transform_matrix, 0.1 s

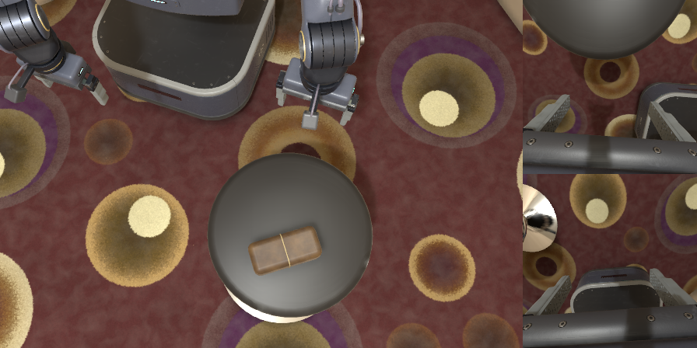R 445 4 595, 0 0 -100, 0 -100 0, 110. L 352 468 642, 0 0 -100, 0 -100 0, 110. Camera 717 501 1446, -26 -10 -96, -33 94 -1
right matrix: 1.000 0.000 -0.002 0.445 0.000 -1.000 -0.002 0.004 -0.002 0.002 -1.000 0.595; gripper: 0.110
left matrix: 1.000 0.000 -0.002 0.352 0.000 -1.000 -0.002 0.468 -0.002 0.002 -1.000 0.642; gripper: 0.110

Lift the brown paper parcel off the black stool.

right matrix: 1.000 0.009 0.003 0.446 0.009 -1.000 0.008 0.006 0.003 -0.008 -1.000 0.595
left matrix: 1.000 -0.009 0.005 0.353 -0.009 -1.000 0.000 0.468 0.005 0.000 -1.000 0.641
